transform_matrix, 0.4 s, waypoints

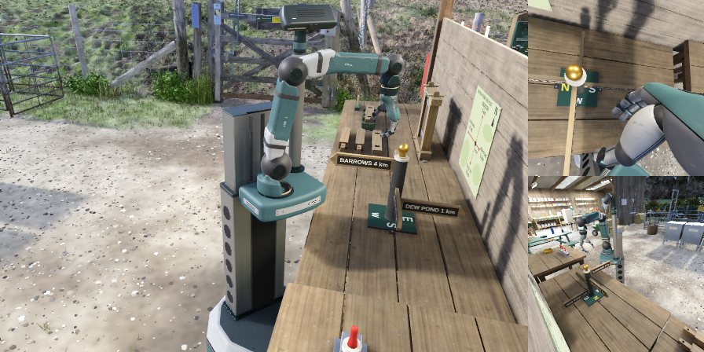R 173 393 447, -59 -4 -80, 80 8 -60, 61, tips 15 9 124, 21 85 125, 4 85 125. Base. Camera 1152 -735 931, -76 47 -44, 53 85 1
matrix: -0.086 0.799 -0.595 0.173 0.996 0.077 -0.040 0.393 0.014 -0.596 -0.803 0.447; gripper: 0.061; thumb: 0.015 0.009 0.124; index: 0.021 0.085 0.125; middle: 0.004 0.085 0.125
base: 0.000 0.000 0.000

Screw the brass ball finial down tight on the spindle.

matrix: -0.130 0.794 -0.593 0.175 0.991 0.111 -0.069 0.401 0.011 -0.597 -0.802 0.446; gripper: 0.055; thumb: 0.015 0.013 0.124; index: 0.021 0.080 0.125; middle: 0.004 0.080 0.125
